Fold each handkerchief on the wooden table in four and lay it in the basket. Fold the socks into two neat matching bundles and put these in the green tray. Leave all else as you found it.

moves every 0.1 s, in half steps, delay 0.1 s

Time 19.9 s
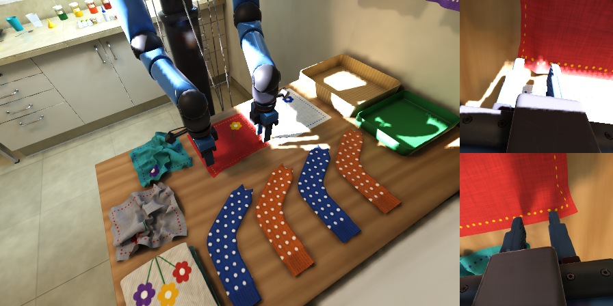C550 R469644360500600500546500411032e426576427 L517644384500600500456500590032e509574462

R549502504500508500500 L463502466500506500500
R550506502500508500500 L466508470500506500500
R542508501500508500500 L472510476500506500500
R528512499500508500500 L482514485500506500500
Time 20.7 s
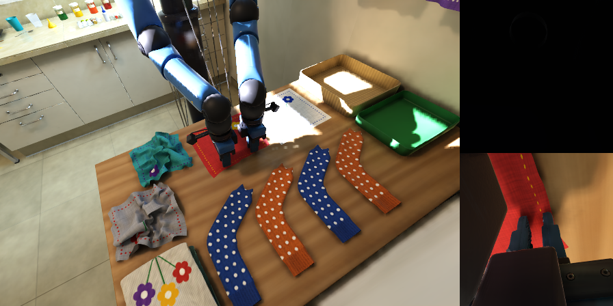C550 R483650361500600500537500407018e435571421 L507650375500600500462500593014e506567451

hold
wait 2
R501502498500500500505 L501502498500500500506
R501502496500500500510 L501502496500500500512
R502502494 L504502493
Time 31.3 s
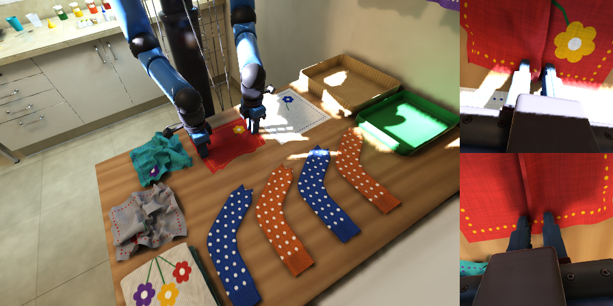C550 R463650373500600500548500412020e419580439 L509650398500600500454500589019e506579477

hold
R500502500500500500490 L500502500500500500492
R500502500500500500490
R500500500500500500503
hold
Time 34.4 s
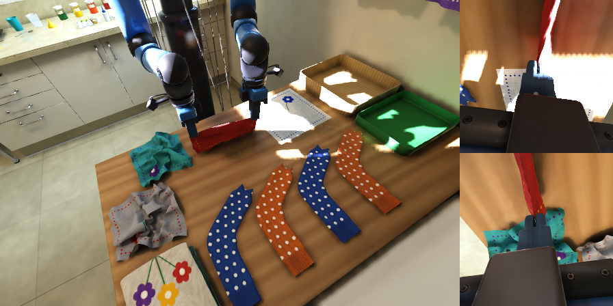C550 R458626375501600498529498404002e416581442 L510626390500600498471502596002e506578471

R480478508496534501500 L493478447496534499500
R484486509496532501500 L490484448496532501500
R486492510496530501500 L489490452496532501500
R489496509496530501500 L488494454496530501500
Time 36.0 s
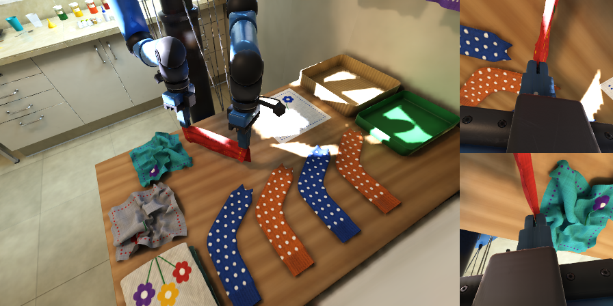C550 R452622381493599488451486414002e411583452 L499622355494599488549514586002e504560442

R499500502
hold
hold
hold
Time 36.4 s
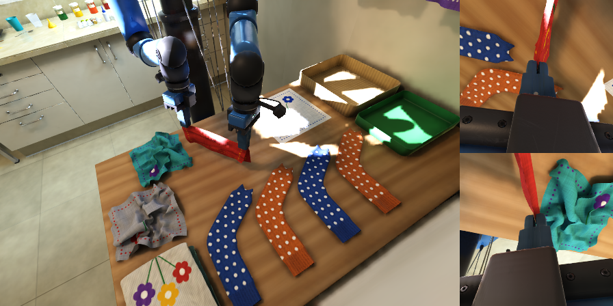C550 R452622382493599488450486414002e411583452 L499622354493599488549514586002e504559441

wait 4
R501502503 L499500502
R504506506497500501500 L503506505497500501500
R506514513494500504500 L506514513492500504500
R510524520489500507500 L512524521489500507500
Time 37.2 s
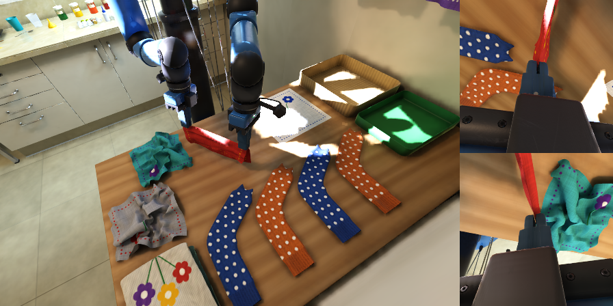C550 R453623382492599486451484414002e410583452 L500623355492599486549516586002e504560442

R516530529485500508500 L516532527487502508500
R519532532482500509500 L519534532482500509500
R518534534482500511500 L518534534480500510500
R518534534482500511500 L518532534479500512500
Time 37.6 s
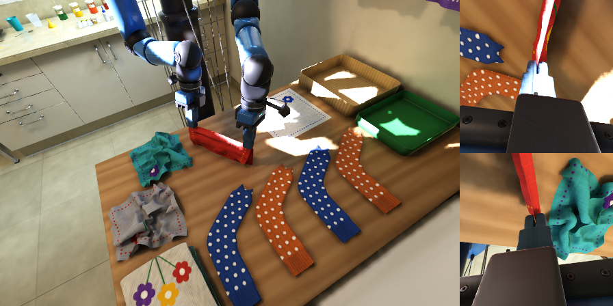C550 R456630388486596475452471417002e407583457 L503630361486596475548528583002e507569453

R518532534482500511500 L519532532481500513500
R520532534480500510500 L521532532479500512500
R520532534479500512500 L520532534479500512500
R518532534479500512500 L520532534479500512500
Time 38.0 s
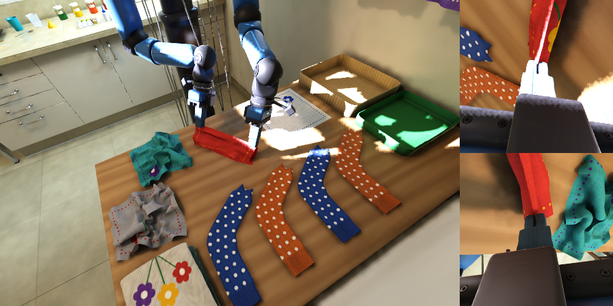C550 R460638396477589461455455423002e404583459 L508638369477589461545545577002e509576468

R518530534479500512500 L518532534479500512500
R519530532482500511500 L519532532479500512500
R518528529482500511500 L518528529479500512500
R513520523484500509500 L513522523484500509500
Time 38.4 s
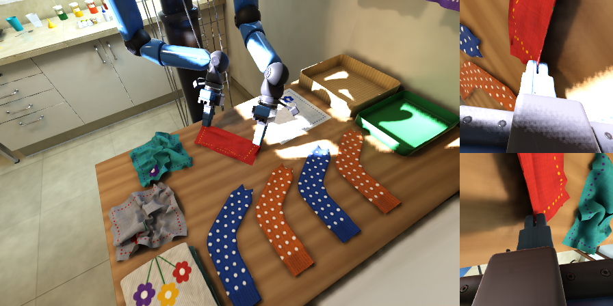C550 R465644403470579447460439431002e407583458 L512645376469580448540561569002e510580481

R509514516490500505500 L509516516487500506500
R504508508495500503500 L506508508
hold
hold
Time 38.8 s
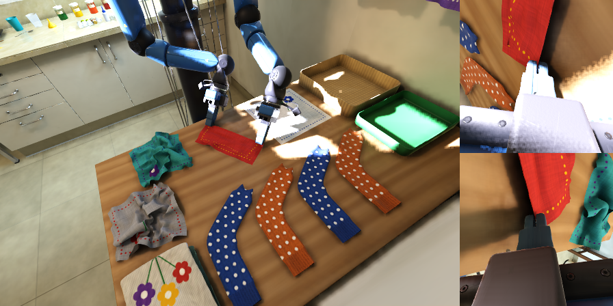C550 R466647406467574441463433436002e410583457 L514647379466574442537567564002e510581486

hold
hold
hold
R500498500500500500522 L500498500500498500522
hold
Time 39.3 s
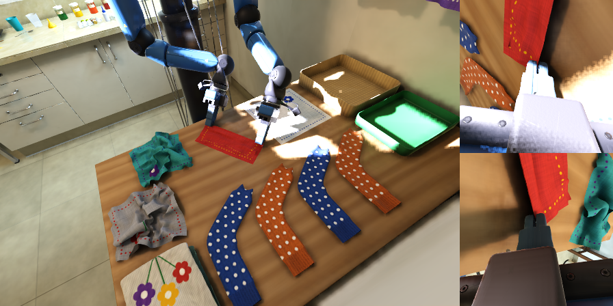C550 R466647406467574442463433436002e410583457 L514647379466574442537567564002e510581486

L498498499500500500500
R498498499
R499496497 L499496497
hold
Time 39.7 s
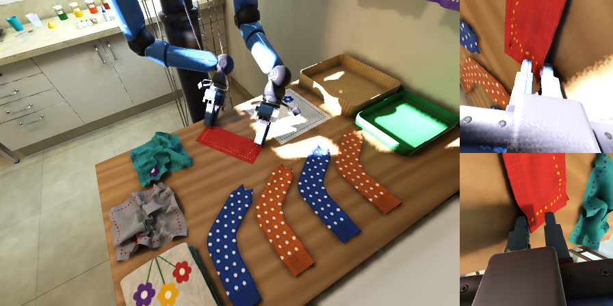C550 R466647406467574442463433436024e410583457 L513647379467574442537567564021e510581486

R500498500 L500498500
R500496500 L498496499
hold
R499498497
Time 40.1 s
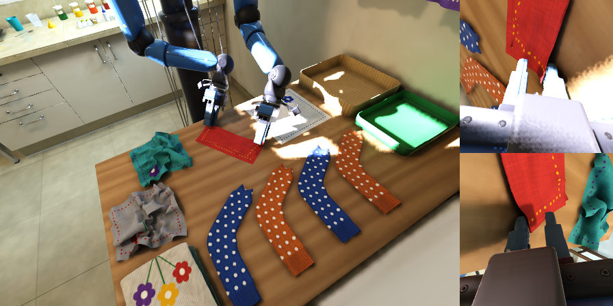C550 R466646406467574442463433436024e410583457 L513646378467574442537567564024e510581486

L501498498
hold
hold
R507498511 L507500511
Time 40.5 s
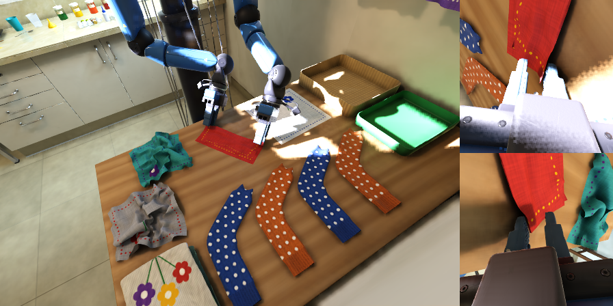C550 R466646405467574442463433436024e410583457 L513646378467574442537567564024e510581486

R513498523 L511498523
R516498529 L516496529
R516494529502502501500 L516494529
R516486527505500497500 L516488527505500497500
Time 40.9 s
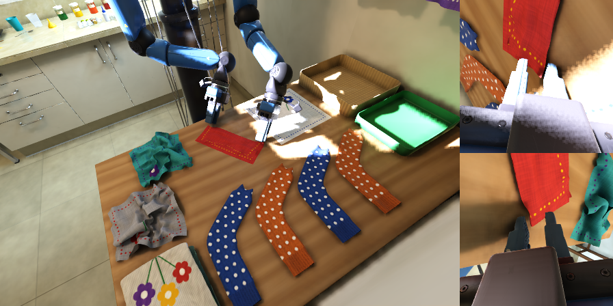C550 R468646409467574442463433436024e411583457 L515646382467574442537567564024e509582489

R513480523508500496500 L514480522508500496500
R509476518510500495500 L509476518510500495500
R507476511510500495500 L506476513510500495500
R503484505 L503484505506500496500
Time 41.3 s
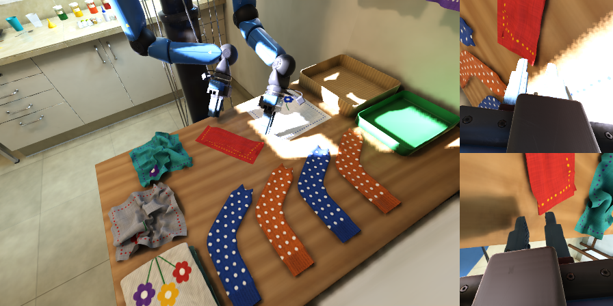C550 R471642415469578446461437432024e411583457 L518642387469578446539563568024e508582493

R501494503503500499500
hold
hold
R497500495500498500530 L500498500502498501530
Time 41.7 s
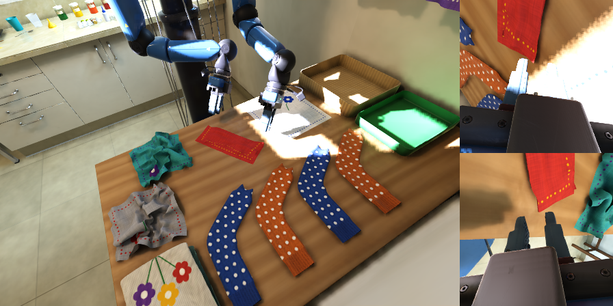C550 R472640415470580448460440431024e411583457 L519640388470580448540560569024e508583493

R495498490501494498500 L499496502503496499500
R494496485503492497500 L497496501503492497500
R494496481505490497500 L495496503505490497500
R492496478506486496500 L494498504507488498500
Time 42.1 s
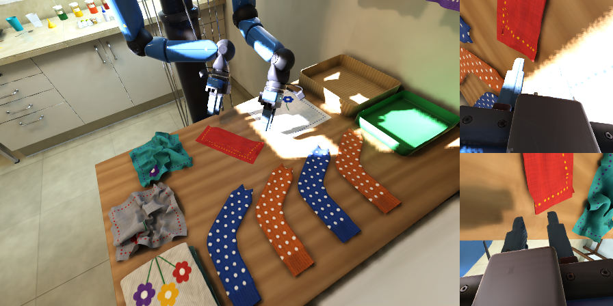C550 R471639413473581448462441428037e408583457 L519640388473581448538559572039e508583493

R492496474506482496500 L496498505509486499500
R493496470508480494500 L494496506509482499500
R492496468510478495500 L494494506509480497500
R493496466510478495500 L491494508511478498500
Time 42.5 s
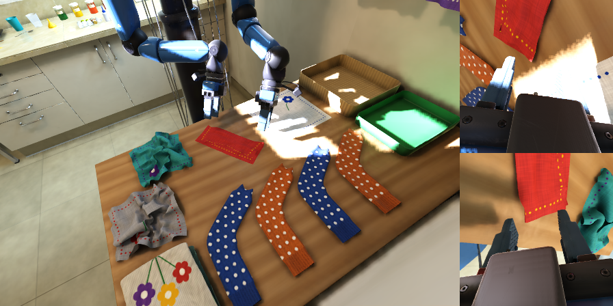C550 R469639408482585450470447421054e403583459 L517639389480584451530554579054e507583495

R493496464510476495500 L489496507511478499500
R495496465510474495500 L489496507511478499500
R496496467509474497500 L489498507513476500500
R498496468509476497500 L487498506513476500500
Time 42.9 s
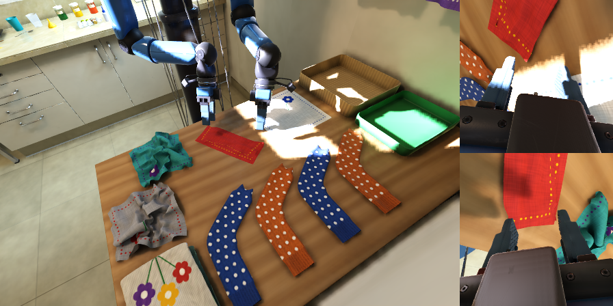C550 R468638400495589455484455412054e399583461 L515638391489589455517546587054e506583495

R501496466509476497500 L487496508511478499500
R502498469509476497500 L487496508510478501500
R501498471511474499500 L487500508512476502500
R503498472511474499500 L485500508512476502500
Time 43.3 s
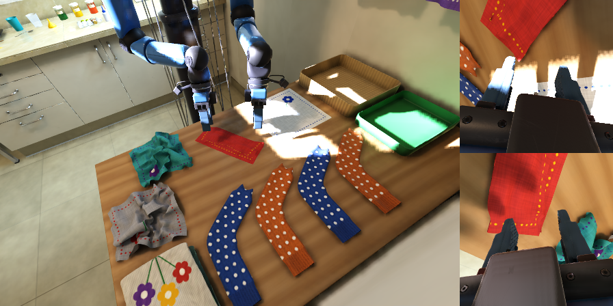C550 R468637393504592462500462407054e401583462 L512637393496592462500538592054e506583495

R505498472511476499500 L484500509511476504500
R506500475510474501500 L484500509511476504500
R506500475510472501500 L483500507509474503500
R508500475510472501500 L483500507509472503500
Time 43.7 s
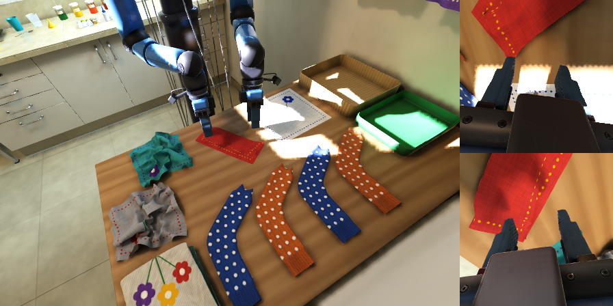C550 R469637386511595472519470406054e405583459 L509637394500595470482530594054e505582492

R508498475512470502500 L482500511511470506500
R510500476512468502500 L482500511513468506500
R512502477511466504500 L480502508512468508500
R512502477511466506500 L479502506510468508500
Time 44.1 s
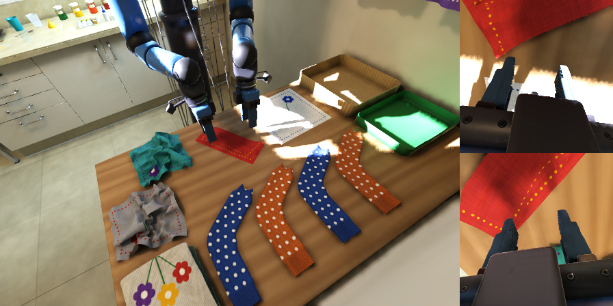C550 R471637381515597483540479411054e411583452 L505638396503597478459521589054e504582489

R513502479511466506500 L478502508510468508500
R515502482511468506500 L478502508509468510500
R513502485511468506500 L478502503508468509500
R513502487509470505500 L478504501506470508500
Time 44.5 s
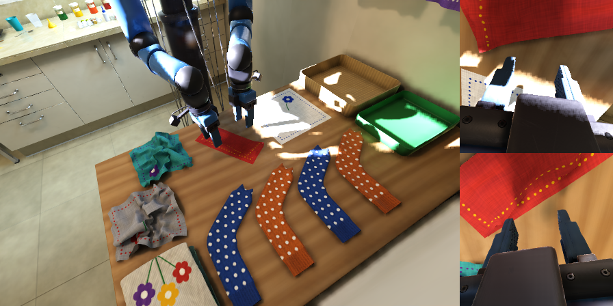C550 R474638376514599496563488423054e418581443 L500638398501599486437512577054e504582486

R514504490508472507500 L479504499506472508500
R515506494506474506500 L482506498506474508500
R514506496504478506500 L482506496504478508500
R511506499505482504500 L485506493503484505500
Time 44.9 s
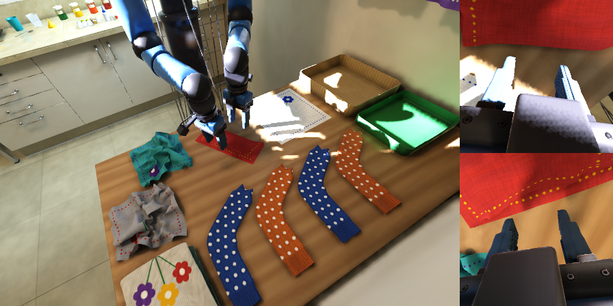C550 R477639374509600505579496439054e424579435 L496639398498600490421504561054e503581483

R509506503503486503500 L487506494503488505500
R509506505501492503500 L489506494501490504500
R506506506501496503500 L492508493501494503500
R504510506 L494510492
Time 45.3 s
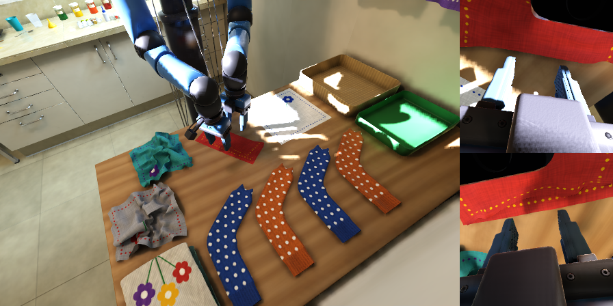C550 R479641374505600508585500447054e427577432 L493641396495600492415500553054e503580481

R504514506 L496514492
R504520506 L496520494
R503520505 L497520497
R501512503 L499512497
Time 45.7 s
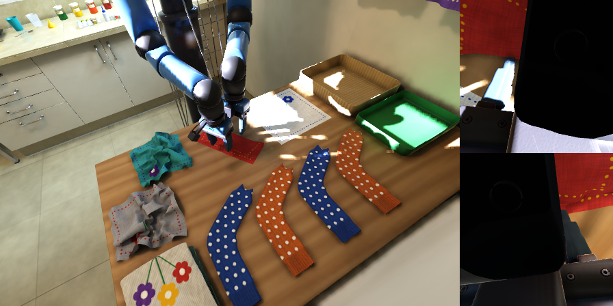C550 R480644376505600508585500448054e427577432 L492644395495600492414500552054e502580479

R501504503
hold
hold
R500508500 L500508500
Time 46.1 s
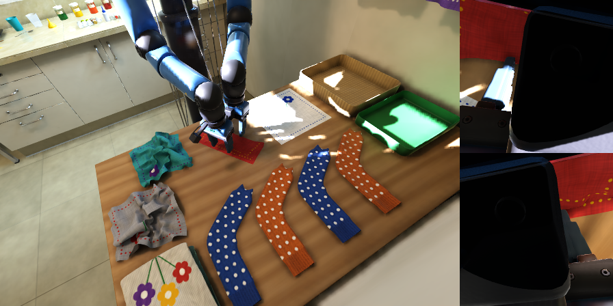C550 R481646376505600508585500448054e427577432 L492646394495600492415500552054e502580478

R500516500 L500516500
R500518500 L500520500
R500518500 L498518499
R500512500 L500510500
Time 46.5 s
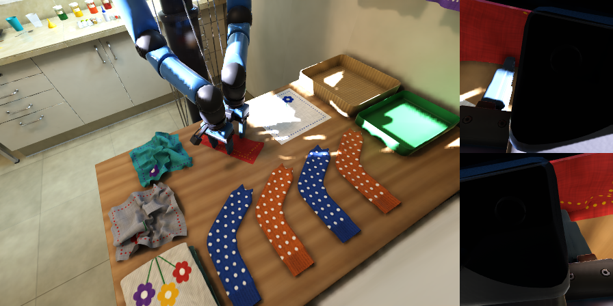C550 R481649376505600508585500448054e428577432 L492649394495600492415500552054e502580478

L500502500
hold
hold
R499502502500498500494 L500502500500500500495
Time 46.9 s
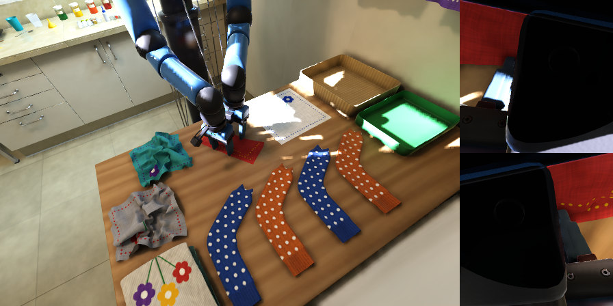C550 R481650376505600508585500448054e428577432 L492650394495600492414500552054e502579477

hold
L499502502500500500495
hold
hold
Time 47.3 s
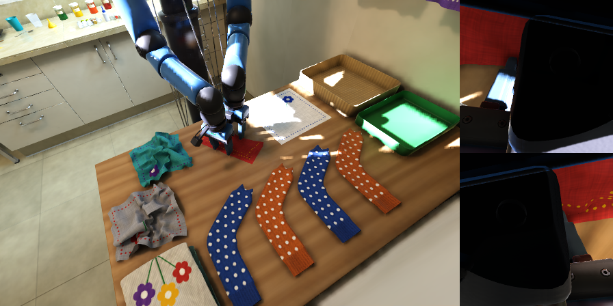C550 R481650376505600508586500449048e428577432 L492650394495600492414500552049e502579478

hold
R500502500500500500496 L500502500500500500495
hold
R500502500500500500494 L500502500500500500494
hold
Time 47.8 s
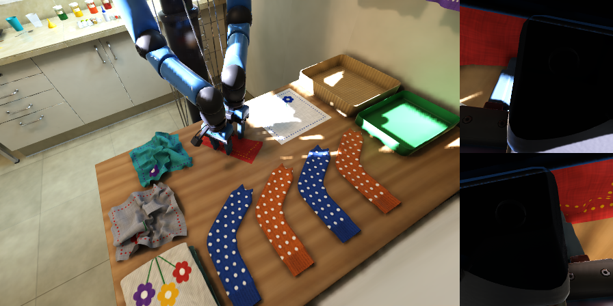C550 R481650376505600508586500449044e428577432 L492650394495600492414500552044e502580478

hold
hold
R500502500501500498495 L500502500500500500496
hold
hold
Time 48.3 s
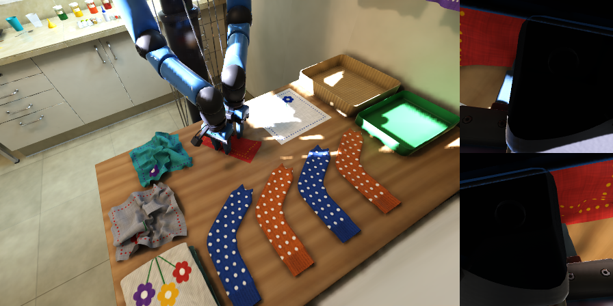C550 R481650376505600508586500449033e428577432 L491650394495600492415500552034e502580478

R500502500500502500495 L502502501500500500494
hold
R500502500500500500500
L500502500
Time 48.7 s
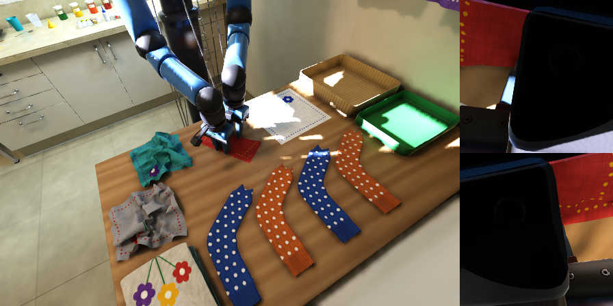C550 R481650376505600508585500448028e428577432 L492650394495599491415500552028e502580478

R500502500500500500495 L500502500501500498495
hold
hold
hold
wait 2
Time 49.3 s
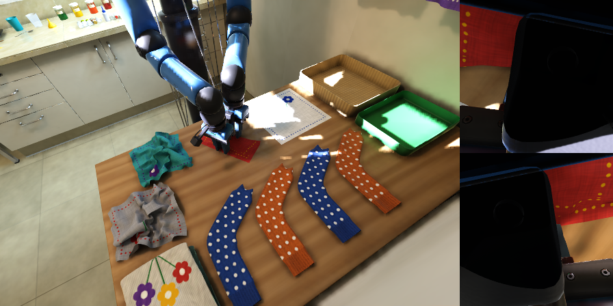C550 R481650376505600508585500448023e428577432 L492650394495600492415500552023e502580478

R500502500500500500495 L500502500500500500495
hold
hold
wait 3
R500502500500500500496 L500502500500500500496
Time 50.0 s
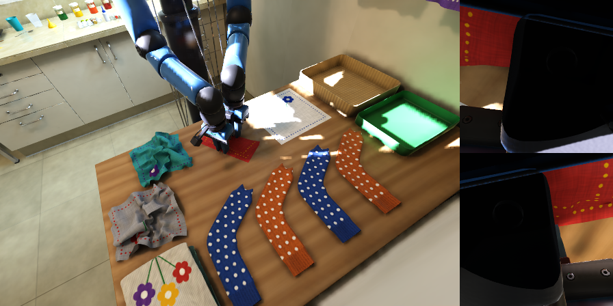C550 R481650376505600508585500448018e428577432 L491650394495600492415500552018e502580478

hold
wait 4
R500500500 L503500499
R500496500500500500493 L503496499500498500493
R500496500500500500493 L500496500500498500493
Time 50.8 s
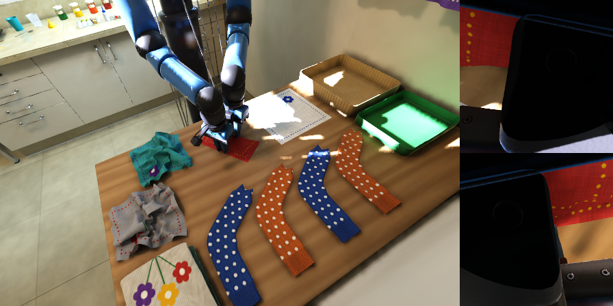C550 R481650376505600508585500448014e428577432 L492650394495600492415500552014e502580478

R500498500500500500493 L500498500500500500493
hold
L500500500500500500495
R500500500500500500495
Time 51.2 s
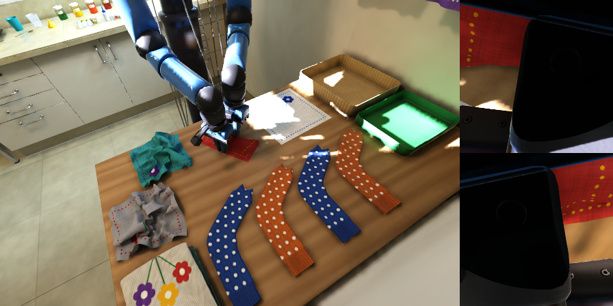C550 R481650376505600508585500448005e428577432 L492650394495600492414500552005e502580478

hold
hold
hold
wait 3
R500490500 L500490500
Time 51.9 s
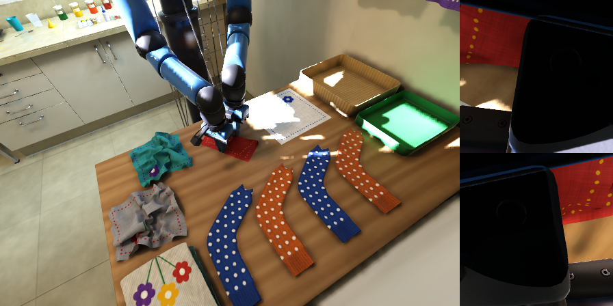C550 R481650376505600508585500448002e428577432 L492650394495600492414500551002e502580478

R498478499 L500478500
R498466499501500498500 L499466502
R500456500 L499456502498502499500
R499448502499502497500 L502446501499504497500
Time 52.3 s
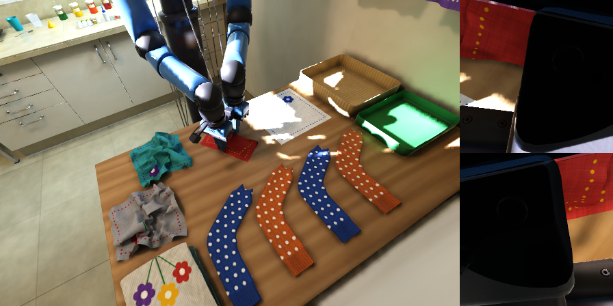C550 R481645376505600508585499448002e427577433 L492645394495600492414500551002e502580478

R497440501499504497500 L502440501499504496500
R497438501499506497500 L502438501499504496500
R501438503497506495500 L506438500497506495500
R509438505496510494500 L515438501496510494500
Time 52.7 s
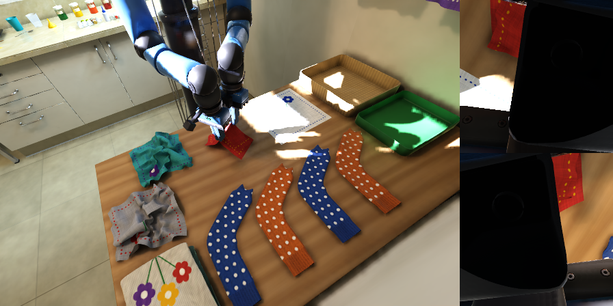C550 R480632376508599506584497446002e425578434 L492632394497599490416503554002e502580479

R518438508494514492500 L525438502494514492500
R528438511493516489500 L539438505493516489500
R533440513491518489500 L547442505491518489500
R539446515491520490500 L551448505491520489500
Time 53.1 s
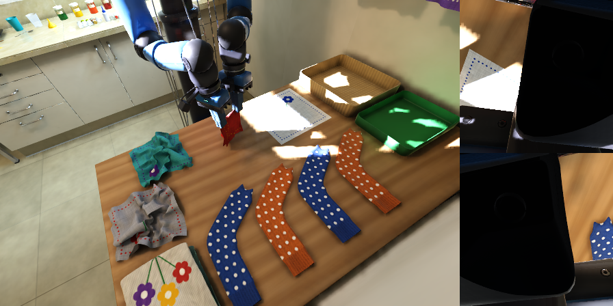C550 R484618378515599501578489438002e425579436 L498618395502599486422511562002e503580480

R543454517492520491500 L553454505491520489500
R544462513492518491500 L553462505492518491500
R544470513494516494500 L554470503494516494500
R547474512494516494500 L554474501494516494500
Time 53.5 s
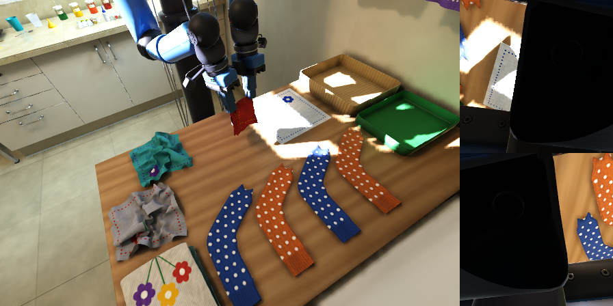C550 R493608381521597491567479429002e427579438 L509608396507597478433520571002e505581483

R551476511494516494500 L556476502494516494500
R555478512495514496500 L560476503493514496500
R558480511495514496500 L563480502495514496500
R559482512495514496500 L565484501495514496500
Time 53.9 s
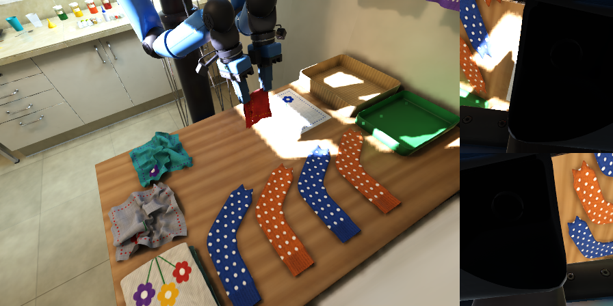C550 R504603384523596485557474422002e432577438 L522603396507596473443526578002e507581484

R559486512497512497500 L565486501495512496500
R554490508497510497500 L558490503497510497500
R546494507496508499500 L550494502499508497500
R534496505498506499500 L537498502499506497500
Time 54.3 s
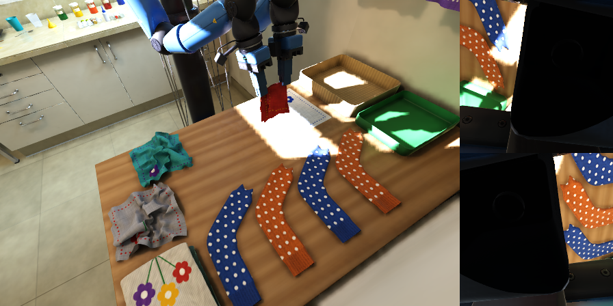C550 R517600386523595479549470418002e440574437 L536600397507595469451530582002e511581483

R524498504499504497500 L527498501499504497500
R512498502 L515498501
R504498501500502500500
hold
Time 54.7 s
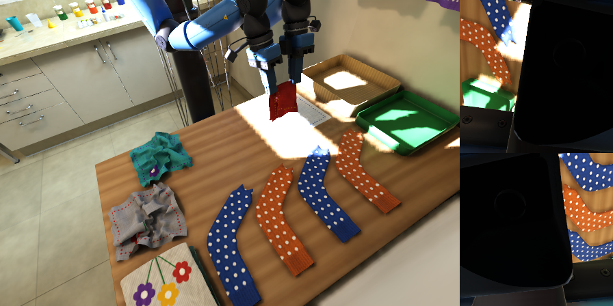C550 R523599387524595477546469417002e444572437 L542599397507595468454531583002e513580482

hold
hold
hold
L500500500500502500500
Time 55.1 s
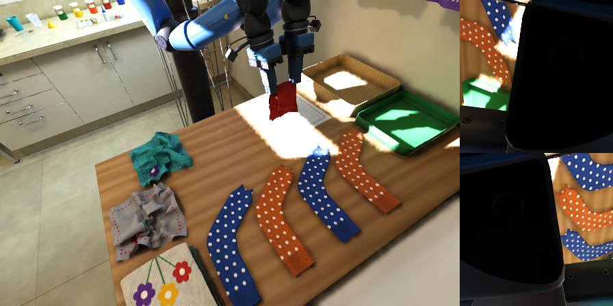C550 R523599387523595477545469416002e444572436 L542599397507595468454531583002e513580482

hold
hold
hold
hold
